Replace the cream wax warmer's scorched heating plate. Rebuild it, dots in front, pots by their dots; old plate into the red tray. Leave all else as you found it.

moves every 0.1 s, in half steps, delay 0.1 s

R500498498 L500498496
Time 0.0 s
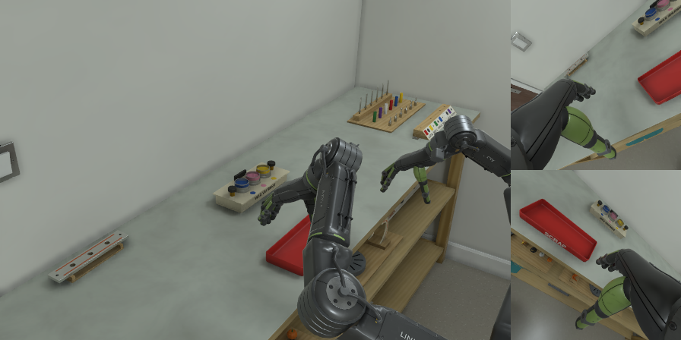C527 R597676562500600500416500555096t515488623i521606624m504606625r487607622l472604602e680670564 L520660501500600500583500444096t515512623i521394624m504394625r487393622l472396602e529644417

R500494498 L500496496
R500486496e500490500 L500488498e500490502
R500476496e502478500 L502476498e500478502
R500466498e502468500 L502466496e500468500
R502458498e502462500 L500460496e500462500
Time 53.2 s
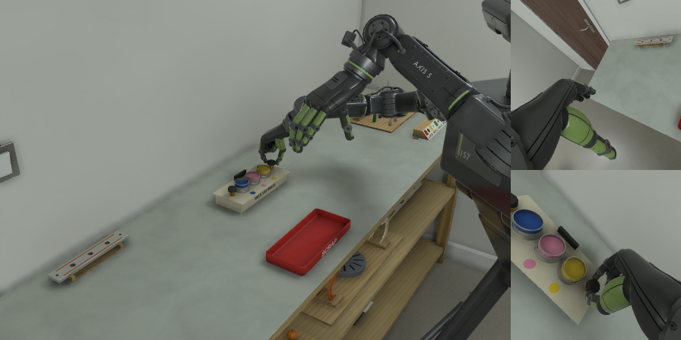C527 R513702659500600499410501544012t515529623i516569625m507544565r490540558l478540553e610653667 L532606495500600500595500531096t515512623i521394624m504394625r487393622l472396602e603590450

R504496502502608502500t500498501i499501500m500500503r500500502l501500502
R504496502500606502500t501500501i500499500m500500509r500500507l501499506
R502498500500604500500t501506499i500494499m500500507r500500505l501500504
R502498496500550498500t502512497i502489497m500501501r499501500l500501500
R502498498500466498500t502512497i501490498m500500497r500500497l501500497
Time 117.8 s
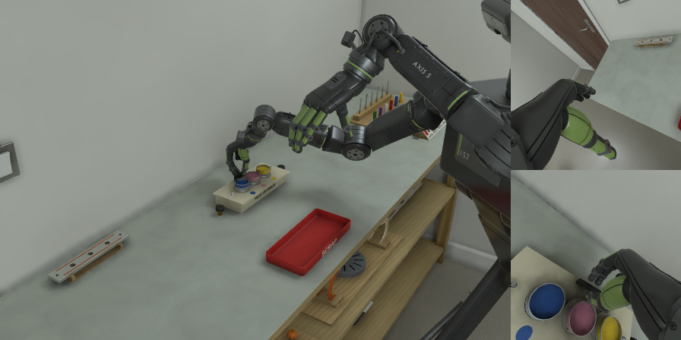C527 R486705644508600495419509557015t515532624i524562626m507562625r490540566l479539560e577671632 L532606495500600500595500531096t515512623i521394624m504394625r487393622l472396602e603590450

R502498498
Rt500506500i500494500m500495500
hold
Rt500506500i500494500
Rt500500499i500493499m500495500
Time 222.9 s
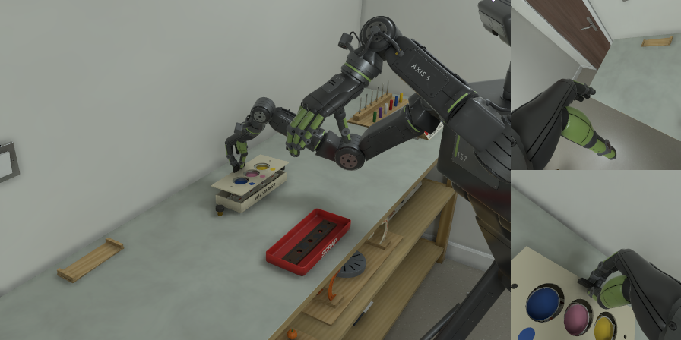C527 R485699644508599493419510558001t515538624i523554625m507555625r490542556l478542551e572674621 L530606490500600500595500533096t515512623i521394624m504394625r487393622l472396602e602590447

R504512498500500500500
R504508498
Rt508543473m498477485r500501499
hold
hold
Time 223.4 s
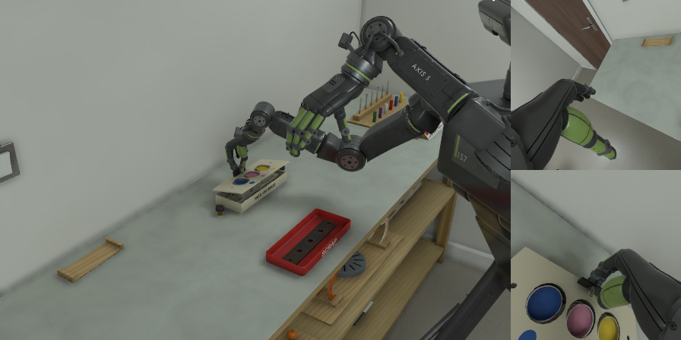C527 R485702644509599493420511559001t515539623i523555626m506555625r490542556l478542551e572675621 L530606490500600500595500533096t515512623i521394624m504394625r487393622l472396602e602590447

R502496500
R502496500502502502500
R500496500
R500498500
R500496500500500500500
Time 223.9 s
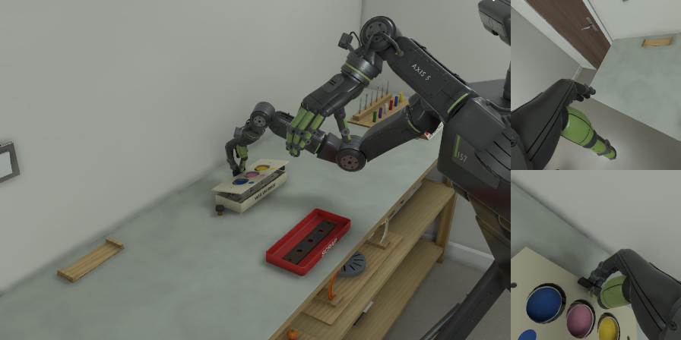C527 R485702645508599493420510559001t515539623i523555626m506555625r490543556l478542551e572675621 L530606490500600500595500533096t515512623i521394624m504394625r487393622l472396602e602590447

R502496498
R504498496
R504498496
R504496498
R506496498
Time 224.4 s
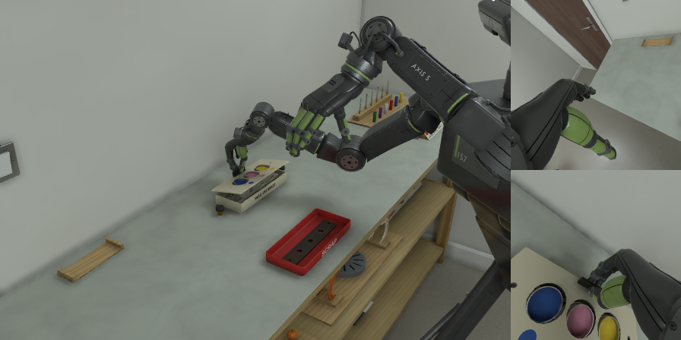C527 R485702644508599493420511559001t514539623i523555626m506555625r490543556l478542551e572675621 L530606490500600500595500533096t515512623i521394624m504394625r487393622l472396602e602590447

R506496500
hold
R502496502
R500498502
R500496500
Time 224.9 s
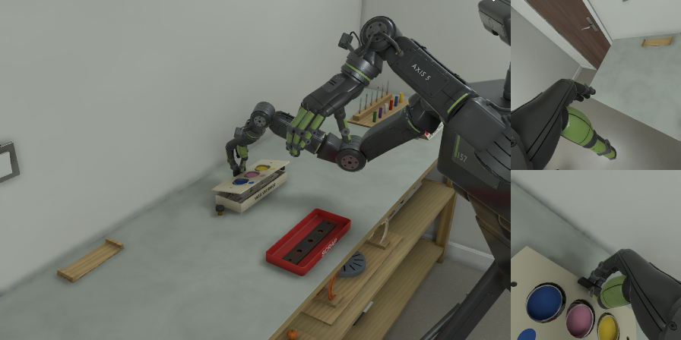C527 R485702645508599493420511559001t515539623i523555626m506555625r490543556l478542551e573675621 L530606490500600500595500533096t515512623i521394624m504394625r487393622l472396602e602590447

R502496496
hold
hold
hold
hold
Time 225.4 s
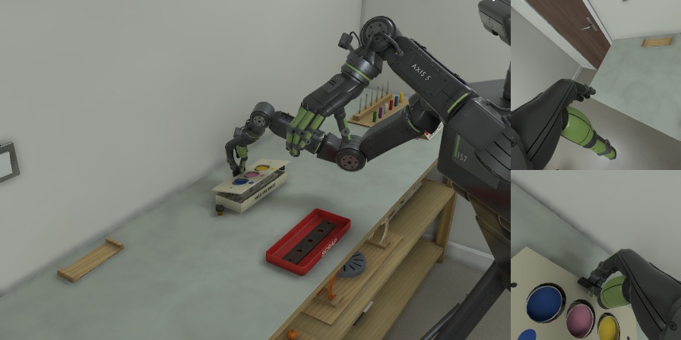C527 R485702645508599493420511559001t515539623i523555626m506555625r490543556l478542551e572675621 L530606490500600500595500533096t515512623i521394624m504394625r487393622l472396602e602590447

R502496498500498500500
R500496500
R498496502
R500496498t508542474i495475486m499476484
hold
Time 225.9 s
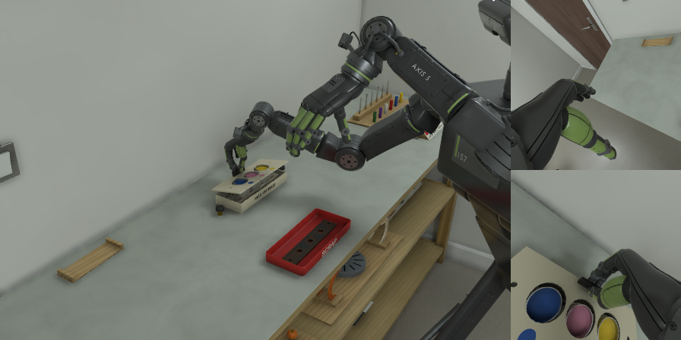C527 R484702645509599493420511559001t515539623i523555626m506555625r490543556l478542551e572674621 L530606490500600500595500533096t515512623i521394624m504394625r487393622l472396602e602590447

R504498496
R506498496
hold
R506496498
R506496502
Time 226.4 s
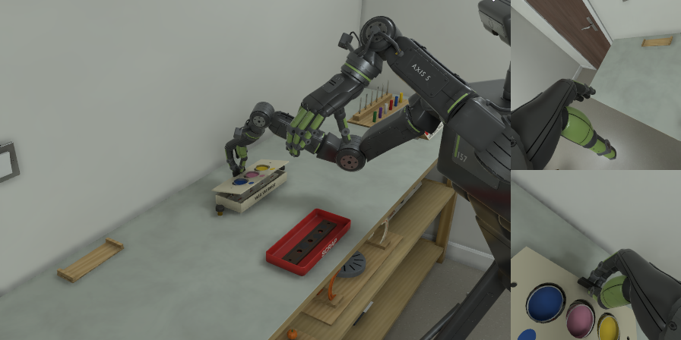C527 R485702644509599493420511559001t515539623i523555626m506555625r490543556l478542551e572675621 L530606490500600500595500533096t515512623i521394624m504394625r487393622l472396602e602590447

hold
R502496504
R500496502
hold
R502496496
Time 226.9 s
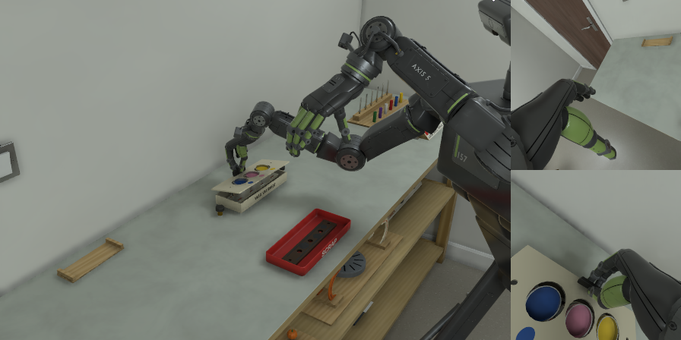C527 R485702645509599493420511559001t515539623i523555626m506555625r490543556l478542551e572675621 L530606490500600500595500533096t515512623i521394624m504394625r487393622l472396602e602590447

hold
hold
hold
R502496498500498500500
hold
R500496500500498502500
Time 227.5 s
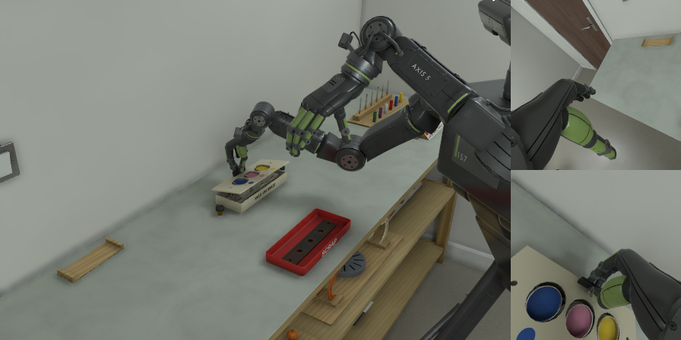C527 R485702644509599493419511558001t515539623i523555626m506555625r490543556l478542551e572675621 L530606490500600500595500533096t515512623i521394624m504394625r487393622l472396602e602590447

R498498502t507542475i494474486m499476483
R500498500
R502496494
R504496492
R506498494
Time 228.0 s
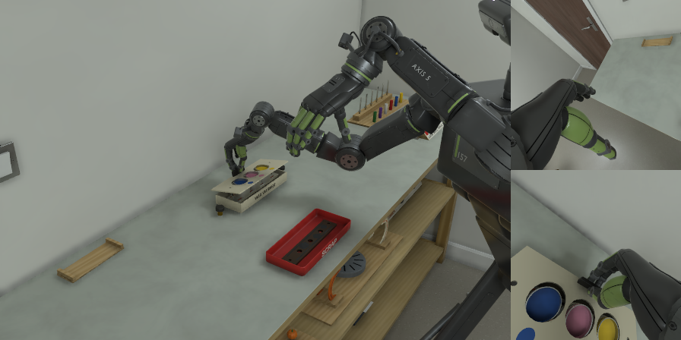C527 R484702644508599493419511557001t515539623i524555626m506555625r490543556l478542551e572675621 L530606490500600500595500533096t515512623i521394624m504394625r487393622l472396602e602590447

R508496498
R508496500
R506496504
hold
R502498504
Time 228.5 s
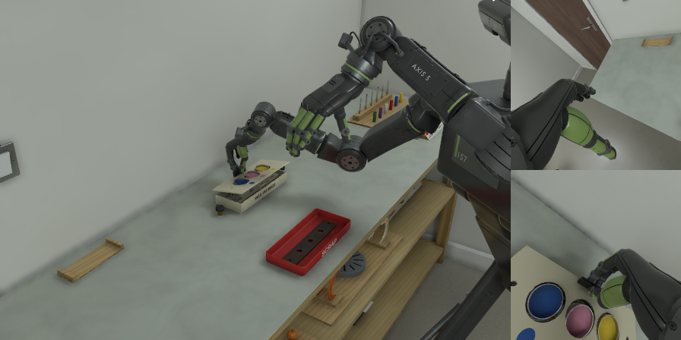C527 R485702644508599493419511557001t515539623i524555626m506555625r490543556l478542551e573675621 L530606490500600500595500533096t515512623i521394624m504394625r487393622l472396602e602590447

R500498504
R500496500
R500496496
R502496494
hold
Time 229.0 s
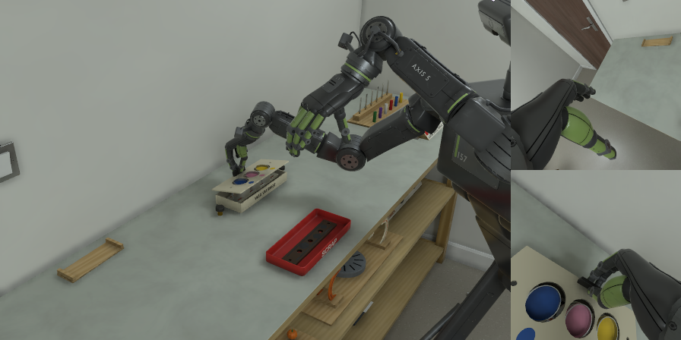C527 R485702645508599493419511557001t515539623i524555626m506555625r490543556l478542551e572675621 L530606490500600500595500533096t515512623i521394624m504394625r487393622l472396602e602590447

hold
hold
hold
R502496500500502500500
hold
R500496500
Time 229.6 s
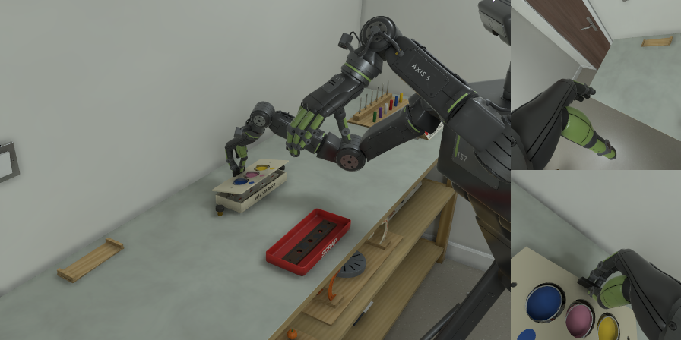C527 R485702645509599493419511558001t515539623i524555626m506555625r490543556l478542551e572675621 L530606490500600500595500533096t515512623i521394624m504394625r487393622l472396602e602590447

hold
R500496496
R504496496
R506498496
R506498498
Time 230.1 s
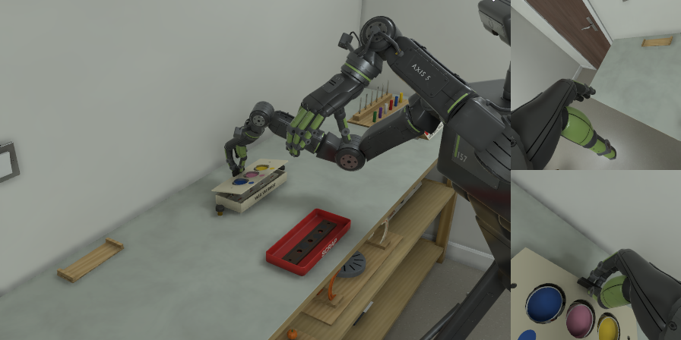C527 R485702644509599493419511558001t515539623i524555626m506555625r490543556l478542551e572675621 L530606490500600500595500533096t515512623i521394624m504394625r487393622l472396602e602590447

R506496498
R506496500t507541476i493474485
R504496502
R502496504
R500496502
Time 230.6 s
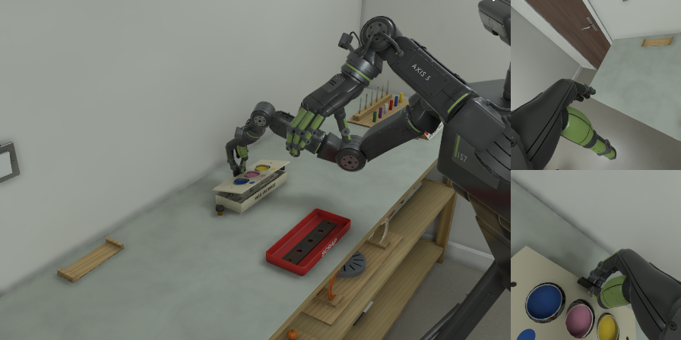C527 R485702645509599493419511558001t515539624i524555625m506555625r490543556l478542551e573675621 L530606490500600500595500533096t515512623i521394624m504394625r487393622l472396602e602590447

hold
R500496496
hold
hold
hold
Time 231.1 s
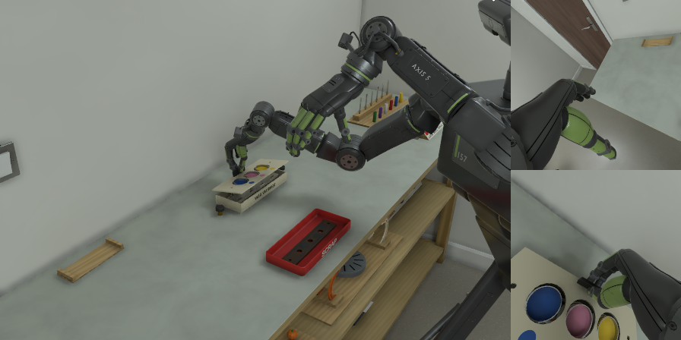C527 R485702645509599493419511558001t515539624i524554625m506555625r490543556l478542551e572675621 L530606490500600500595500533096t515512623i521394624m504394625r487393622l472396602e602590447

R504498498502502500500
hold
R500496500500502502500
R498496502
R498496498
R500496494
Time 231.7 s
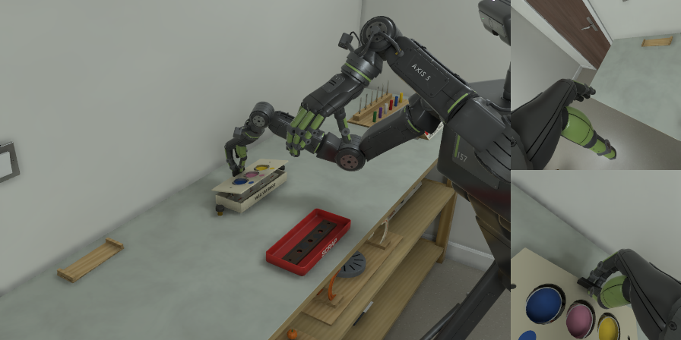C527 R484702645508599493420511559001t515539624i524554625m506555625r490543556l478542551e572675621 L530606490500600500595500533096t515512623i521394624m504394625r487393622l472396602e602590447

R504498494
R508498494
R510496496
R510496500
R508496504
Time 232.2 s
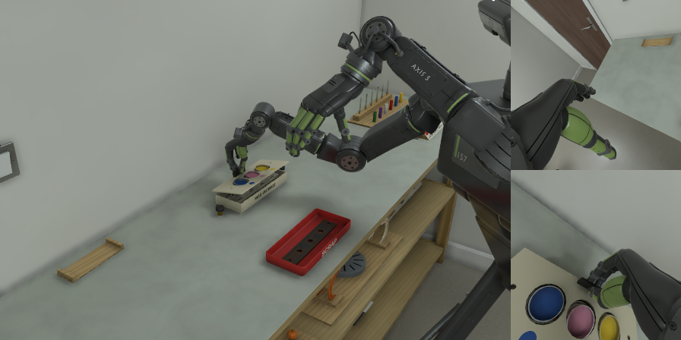C527 R485702644508599493420511559001t515539624i524554625m506555625r490543556l478542551e573675621 L530606490500600500595500533096t515512623i521394624m504394625r487393622l472396602e602590447

R504496506
R500498506
R498498504
R500496498
R500496494i493473485m498475482
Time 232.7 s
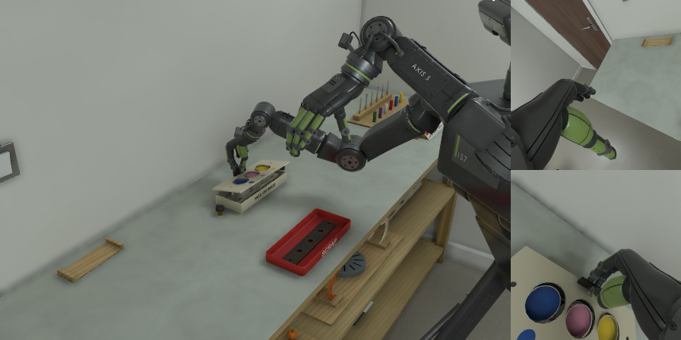C527 R485703645508599493420511559001t515539624i524554625m506555625r490543556l478542551e573675621 L530606490500600500595500533096t515512623i521394624m504394625r487393622l472396602e602590447

hold
hold
hold
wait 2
R500496500
R498496502
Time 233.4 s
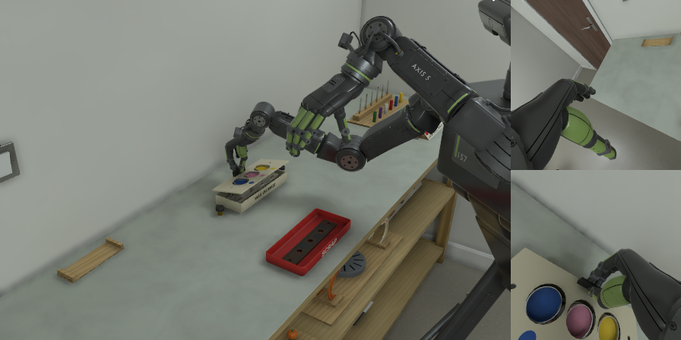C527 R485702645508599493420511559001t515539624i524554625m506555625r490543556l478542551e572675621 L530606490500600500595500533096t515512623i521394624m504394625r487393622l472396602e602590447

R498496498
R500496494
R504498494
R506498496
R508498498
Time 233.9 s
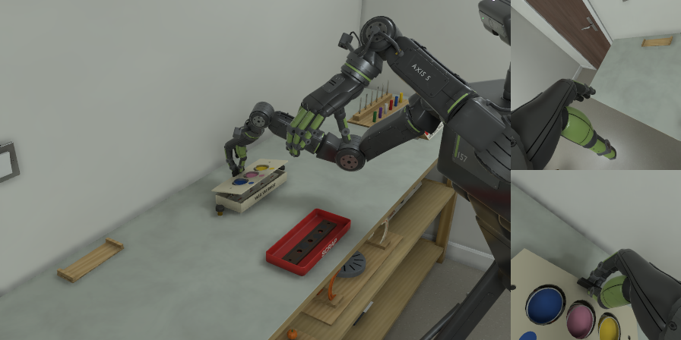C527 R484702644508599493420511559001t515539624i524554625m506555625r490543556l478542551e572675621 L530606490500600500595500533096t515512623i521394624m504394625r487393622l472396602e602590447

R508496500
R508496502
R504496504
R502498504
R500496504
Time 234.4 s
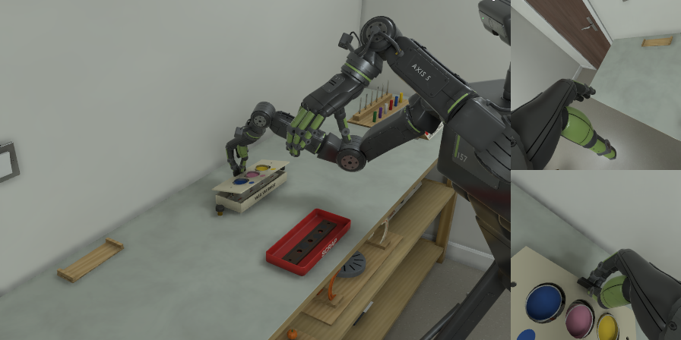C527 R485702645508599493420511559001t515539624i524554626m506555625r490543556l478542551e573675621 L530606490500600500595500533096t515512623i521394624m504394625r487393622l472396602e602590447

R500496500t508541476i494473484
R500496496
hold
R502496496
hold
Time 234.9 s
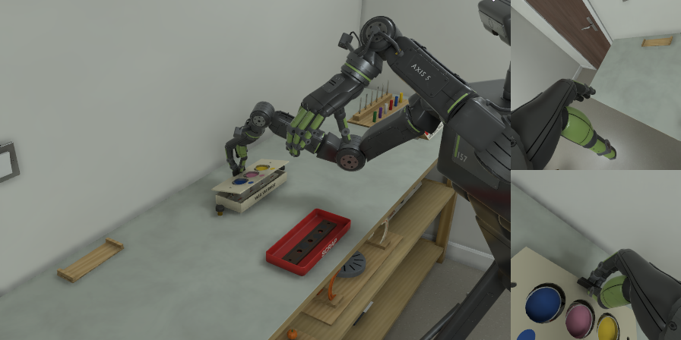C527 R485702645508599493420511559001t515539624i523554625m506555625r490543556l478542551e572675621 L530606490500600500595500533096t515512623i521394624m504394625r487393622l472396602e602590447

hold
R504482496
R506470496
R506466496
R506470496500498500500
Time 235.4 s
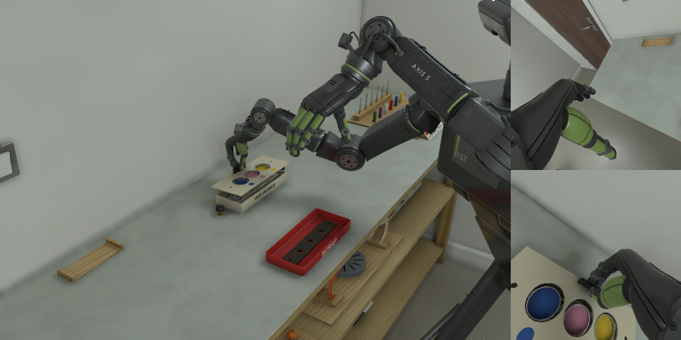C527 R485699644508599493420511559001t515537624i523554625m506554624r490543556l478542551e572674621 L530606490500600500595500533096t515512623i521394624m504394625r487393622l472396602e602590447

R506480498t508543475i494474485m498477484
hold
hold
R502494500t507545474i494475486m498479485
R502494498498500498500
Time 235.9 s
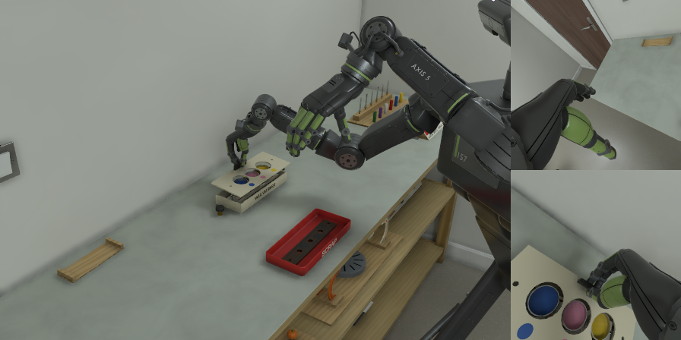C527 R486696644508599493420510559002t515536624i524553625m506553624r490543556l478542551e572674622 L530606490500600500595500533096t515512623i521394624m504394625r487393622l472396602e602590447

R502494500496498496500
R502496500492496494500
R502496500490496494500
R502494500492498496500
R502494500
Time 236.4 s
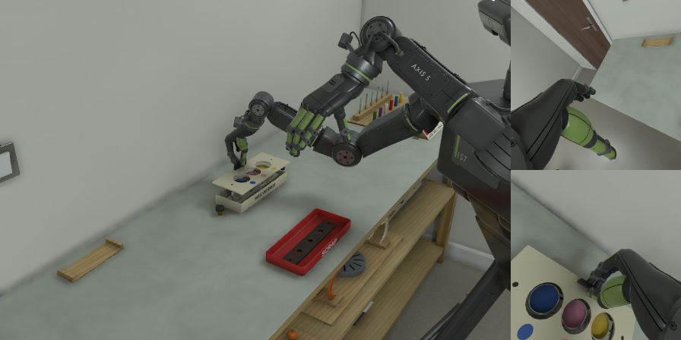C527 R485696644512598488419517556002t515536625i523553625m506553624r490543556l478542551e570671622 L530606490500600500595500533096t515512623i521394624m504394625r487393622l472396602e602590447

hold
hold
R502500498500500498500
R502506500500502496500
R502510500
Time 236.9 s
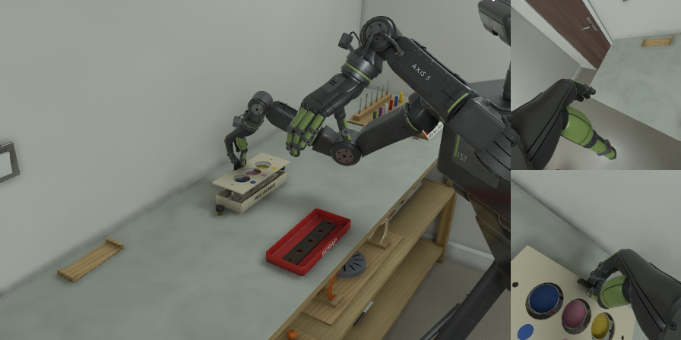C527 R485697644514598487419519556002t515536625i523553625m506553624r490543556l478542551e569671622 L530606490500600500595500533096t515512623i521394624m504394625r487393622l472396602e602590447

R504512498
R504514498
R504510498
R504504498
hold
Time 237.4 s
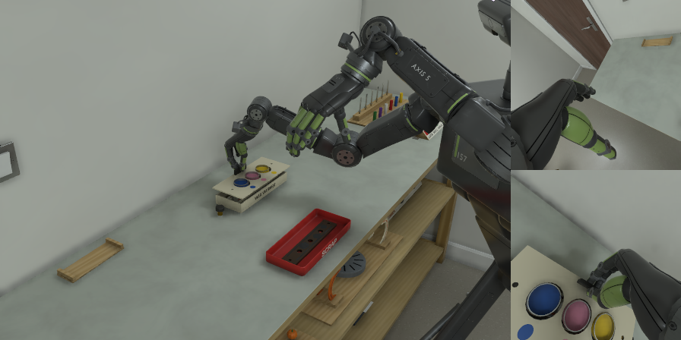C527 R486701644514598487420519556002t515536625i523553625m506553624r490543556l478542551e570672622 L530606490500600500595500533096t515512623i521394624m504394625r487393622l472396602e602590447

R502496500t507545473i494476486m498479486
hold
hold
R504500498
R504506498
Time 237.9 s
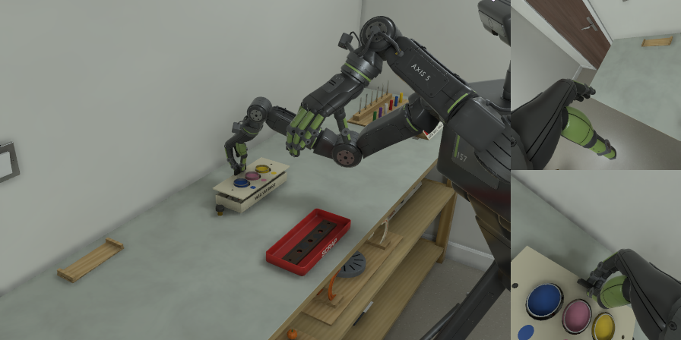C527 R485701644514598487420519556002t515536625i524553625m506553624r490543556l478542551e570672622 L530606490500600500595500533096t515512623i521394624m504394625r487393622l472396602e602590447

R502510498
R502508500
R504504498
R504498498
hold
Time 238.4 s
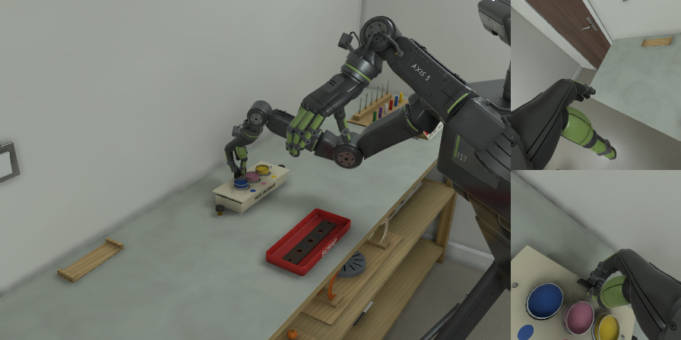C527 R485704644514598487420519556002t515536625i524553625m506553624r490543556l478542551e570673621 L530606490500600500595500533096t515512623i521394624m504394625r487393622l472396602e602590447

hold
hold
R502500500m498480487
R502504500500502500500
R504506498
R504506498
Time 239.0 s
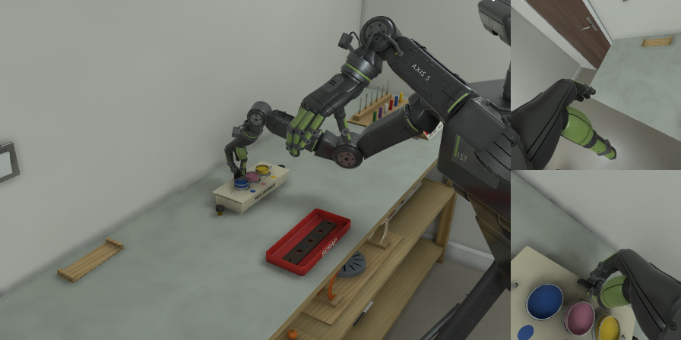C527 R485705644514598487420519557002t515536625i524553625m506553624r490543556l478542551e570673621 L530606490500600500595500533096t515512623i521394624m504394625r487393622l472396602e602590447

hold
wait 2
R502500498t505537482i495482491m498485491
Rt501513496i498494498m499495498
Rt500499500i500501500m500501500
Rt500497500i500503500m500503500
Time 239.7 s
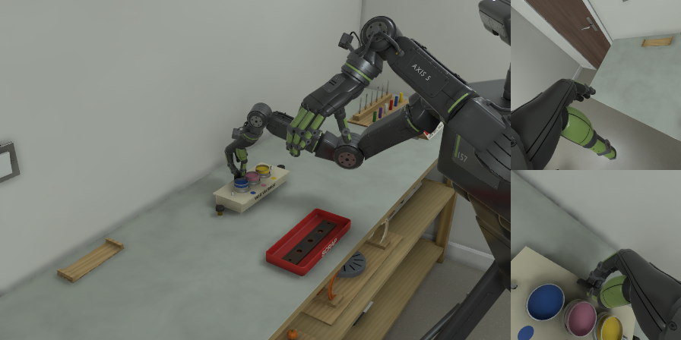C527 R485706644514598487420519557002t515536625i524553625m507553624r490543556l478542551e571673621 L530606490500600500595500533096t515512623i521394624m504394625r487393622l472396602e602590447

Rt500496500i500505500m500505500
Rt500497499i500507500m500507500r500499504l501498503
Rt500499499m499505501r500499503l500499503
Rr500498507l500499504
Rt500501500r500499504l500499502
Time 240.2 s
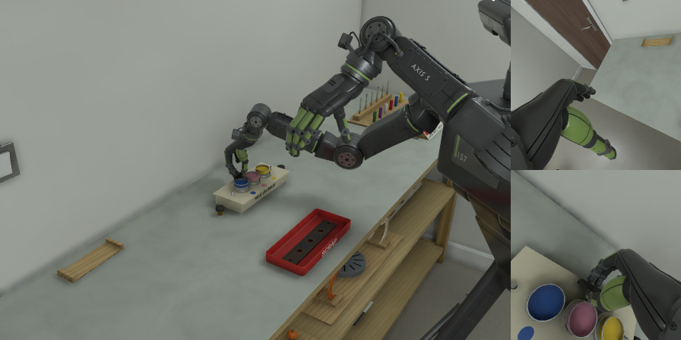C527 R485706644514598487420519557014t515531624i524560625m507561624r490542558l478541553e571673621 L530606490500600500595500533096t515512623i521394624m504394625r487393622l472396602e602590447

Rl501497504
Rr500500502l501498503
Rr500500502
Rr500500502l501500502
R502494500r500500502
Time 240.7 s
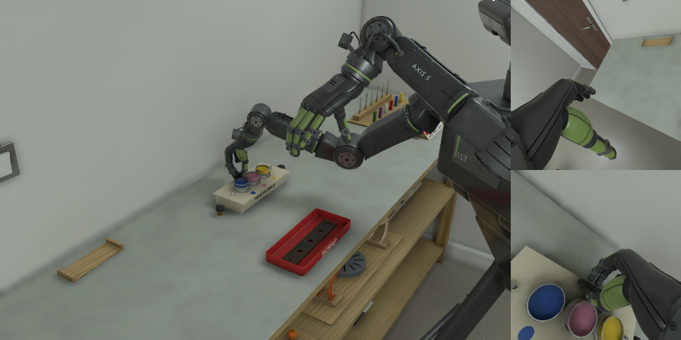C527 R485706644514598487420519557014t515532624i524561625m506561625r490540564l479538558e571673621 L530606490500600500595500533096t515512623i521394624m504394625r487393622l472396602e602590447

R502482500r500500502l500501501
R504470498l500501501
R504458498
R504454498
R502462500
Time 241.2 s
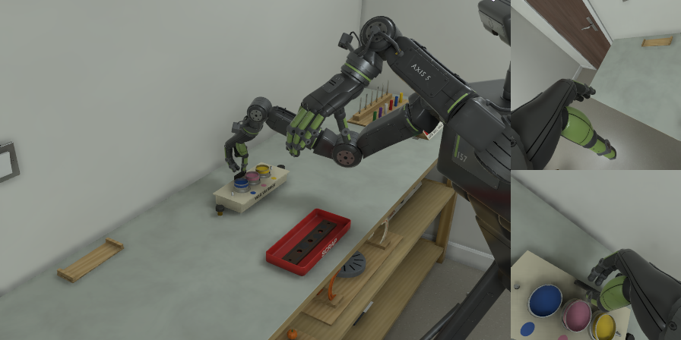C527 R485700644514598487420519557014t515532624i524561625m506561625r490541566l479539560e570672622 L530606490500600500595500533096t515512623i521394624m504394625r487393622l472396602e602590447

R502474498
R502486498
hold
hold
R504496498
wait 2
Rt500496501i500507502m500497498
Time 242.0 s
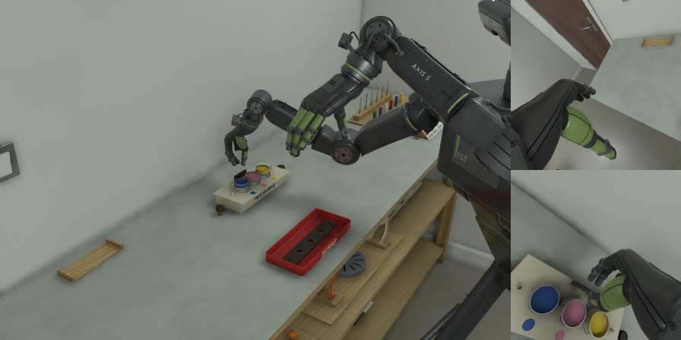C527 R485695644514598487420519557014t515532624i524561625m506561625r490541566l479539560e568670622 L530606490500600500595500533096t515512623i521394624m504394625r487393622l472396602e602590447

Rt500483503i498521504m499486486
Rt500467501i496534501m499480467
Rt500462498i492535497m500486457
Rt500471496i493524495
Rm501501484
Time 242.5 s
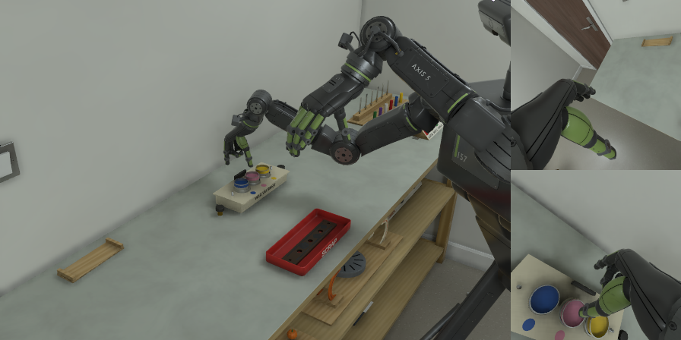C527 R485695644514598487420519557058t515497625i519599626m505541585r490541566l479539560e568670622 L530606490500600500595500533096t515512623i521394624m504394625r487393622l472396602e602590447

hold
Ri499502499m501501496
R504496500t500505501i499495501m500501497
R510496504t500511501i499488501
R518496511502500502500t500515501i500489500
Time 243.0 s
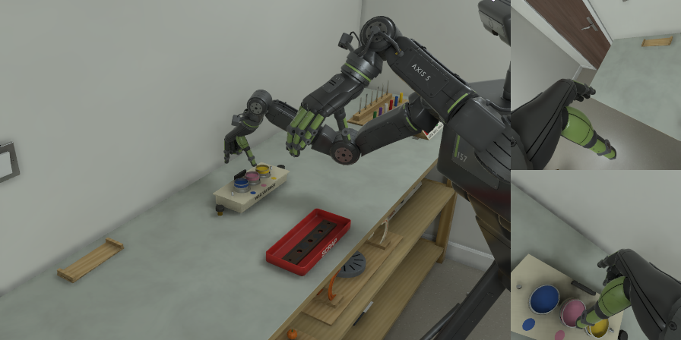C527 R486695644514598487420519557066t515491624i515599626m506543575r490541566l479539560e568670622 L530606490500600500595500533096t515512623i521394624m504394625r487393622l472396602e602590447

R529496519504500504500t500513500i500493499
R539494525504500504500t500512500i500492499
R547494531504498506500t500513500i500488500
R553494538506498506500t500513500i500488500
R559496540506500506500t500511500i500488500
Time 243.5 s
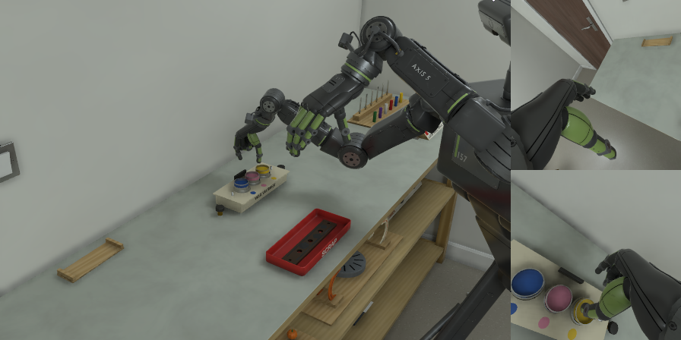C527 R495695652510599490419514557036t515512624i515582625m506543574r490541566l479539560e576675626 L530606490500600500595500533096t515512623i521394624m504394625r487393622l472396602e602590447

R559496540506500506500t500502500i500496500
R559496538506500506500t501517497i502481496m500500498r500500498l500500498
R557494538506500506500t500502500i500497500m500501500r500499500l500499500
R553494536506498504500t500502500m500500501l500500501
R549496533506498504500r500500501l500500501
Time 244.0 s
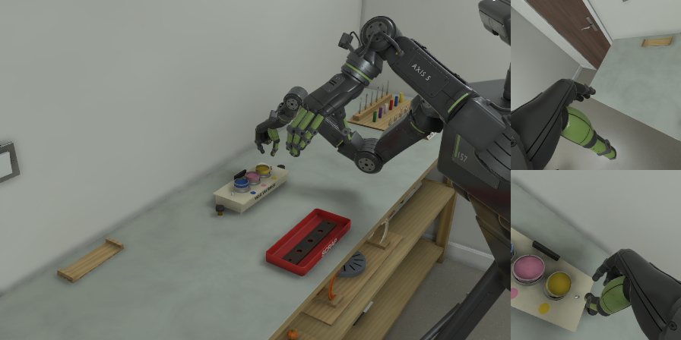C527 R510695663504600496418505558015t515525624i516568624m506544573r490540565l479539559e590682631 L530606490500600500595500533096t515512623i521394624m504394625r487393622l472396602e602590447

R543498529504500504500
R537500525504500504500
R531508519
R524520513502500502500
R514530508
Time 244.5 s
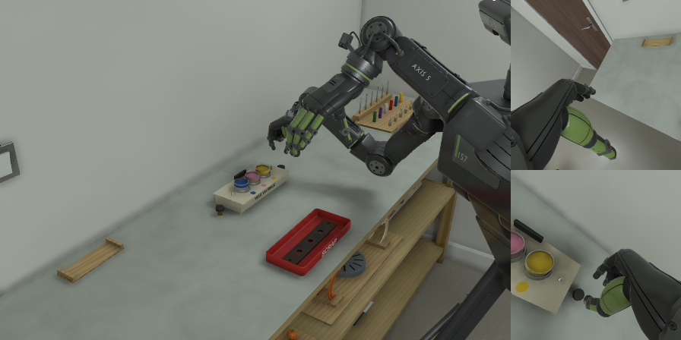C527 R520696670501600499418501557020t515522624i515572625m506543575r490540566l478539560e599686633 L530606490500600500595500533096t515512623i521394624m504394625r487393622l472396602e602590447

R506534502
R502534500
R502528500
R504520498
R504514498
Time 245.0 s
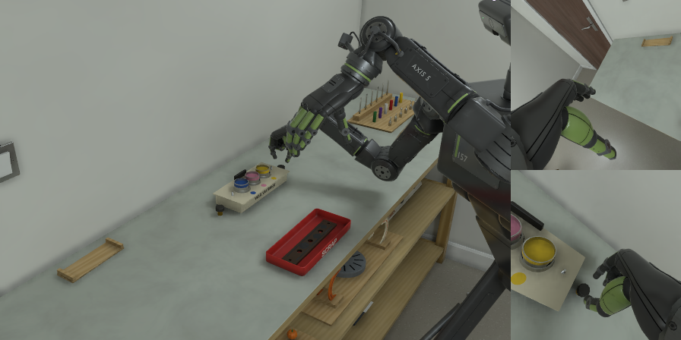C527 R521705671500600500418500557020t515522624i515572625m506543575r490540566l478539560e603689631 L530606490500600500595500533096t515512623i521394624m504394625r487393622l472396602e602590447

hold
hold
hold
R500508496
R500522494
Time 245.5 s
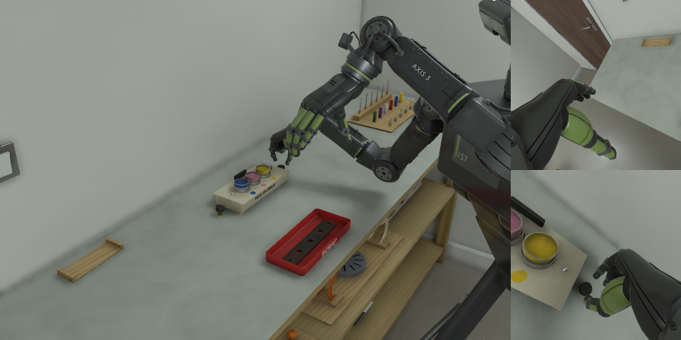C527 R521707671500600500418500557020t515522624i515572625m506543575r490540566l478539560e604689630 L530606490500600500595500533096t515512623i521394624m504394625r487393622l472396602e602590447

R502524496
R502518498
R504510498
hold
R502496500
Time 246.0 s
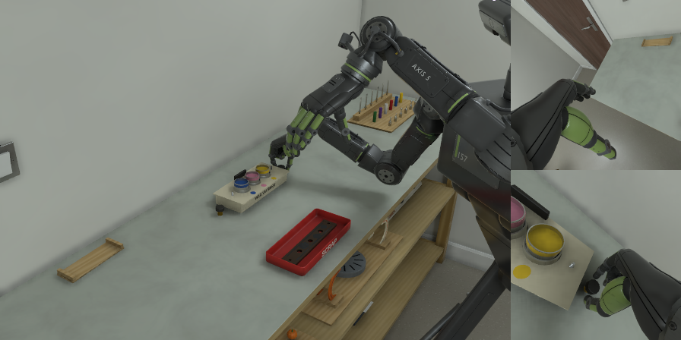C527 R521713670500600500418500558020t515522624i515572625m506543575r490540566l478539560e606691629 L530606490500600500595500533096t515512623i521394624m504394625r487393622l472396602e602590447

Rt500505500i500494500
Ri500490500
Ri500495500
Rt500503500i500495500
Rt500501500i500497499
Rt501506499i501491498m500500498r500500499l501500499
